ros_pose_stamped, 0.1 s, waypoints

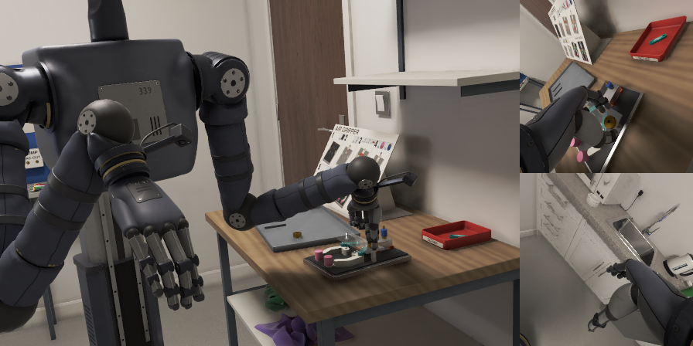R 469 -133 262, 0 0 -100, 100 0 0, 96, tips 15 -12 123, 21 106 124, 4 106 125, -13 107 122, -28 104 102. L 207 534 71, 2 1 -100, 71 -71 0, 42, tips 15 -18 124, 24 -75 125, 6 -75 125, -10 -40 66, -21 -39 59. Base. Camera 1059 -403 524, -79 57 -20, 60 80 -9
right_pose: {position: {x: 0.4689, y: -0.1328, z: 0.2624}, orientation: {x: 0.707, y: 0.707, z: 0.000, w: 0.000}}
right_gripper: {position: 0.0960}
right_thumb: {thumb_x: 0.0150, thumb_y: -0.0119, thumb_z: 0.1231}
right_index: {index_x: 0.0211, index_y: 0.1056, index_z: 0.1242}
right_middle: {middle_x: 0.0039, middle_y: 0.1062, middle_z: 0.1253}
right_ring: {ring_x: -0.0125, ring_y: 0.1067, ring_z: 0.1216}
right_little: {little_x: -0.0281, little_y: 0.1043, little_z: 0.1022}
left_pose: {position: {x: 0.2073, y: 0.5339, z: 0.0709}, orientation: {x: -0.923, y: -0.384, z: -0.011, w: 0.003}}
left_gripper: {position: 0.0421}
left_thumb: {thumb_x: 0.0151, thumb_y: -0.0180, thumb_z: 0.1242}
left_index: {index_x: 0.0238, index_y: -0.0751, index_z: 0.1251}
left_middle: {middle_x: 0.0058, middle_y: -0.0751, middle_z: 0.1252}
left_ring: {ring_x: -0.0099, ring_y: -0.0399, ring_z: 0.0659}
left_little: {little_x: -0.0213, little_y: -0.0388, little_z: 0.0594}
base: {forward: 0.0000, left: 0.0000, turn_left: 0.000}

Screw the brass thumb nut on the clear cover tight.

right_pose: {position: {x: 0.4692, y: -0.1335, z: 0.2622}, orientation: {x: 0.707, y: 0.707, z: 0.000, w: 0.000}}
left_pose: {position: {x: 0.2086, y: 0.5316, z: 0.0693}, orientation: {x: -0.826, y: -0.564, z: -0.002, w: 0.004}}
left_gripper: {position: 0.0313}
left_thumb: {thumb_x: 0.0152, thumb_y: -0.0238, thumb_z: 0.1242}
left_index: {index_x: 0.0238, index_y: -0.0696, index_z: 0.1251}
left_middle: {middle_x: 0.0068, middle_y: -0.0682, middle_z: 0.1252}
left_ring: {ring_x: -0.0099, ring_y: -0.0398, ring_z: 0.0659}
left_little: {little_x: -0.0211, little_y: -0.0389, little_z: 0.0595}
base: {forward: 0.0001, left: 0.0003, turn_left: 0.000}
